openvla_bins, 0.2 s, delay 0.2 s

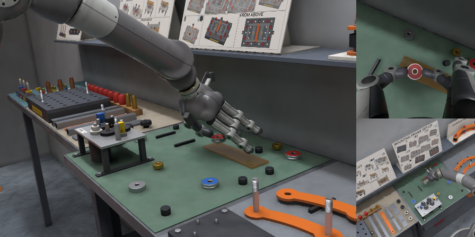R 112 47 1072, 45 65 61, 78 4 -62, 31, tips 0 -30 158, 30 103 174, 0 24 160, -30 99 175. Base. Camera 388, -9 -96 -27

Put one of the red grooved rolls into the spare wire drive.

96 113 125 126 106 123 27 128 128 128 128 128 128 128 128 128 128 127 129 128 128 128
